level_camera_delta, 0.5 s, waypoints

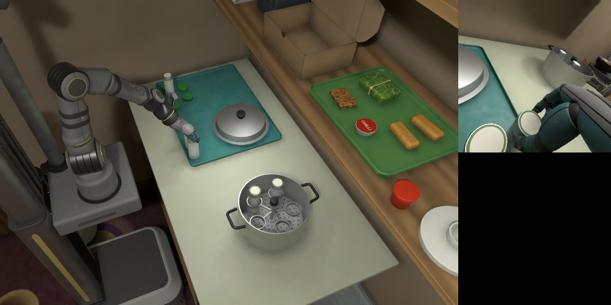R -143 1038 958, 17 96 22, 79 0 -62, 23, tips 13 14 104, 13 62 105, 6 37 61. Base. Camera 1952, 0 76 65, 100 1 0

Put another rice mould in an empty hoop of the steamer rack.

R521454477500500500485t502518497i502483496m500500495 B500501500
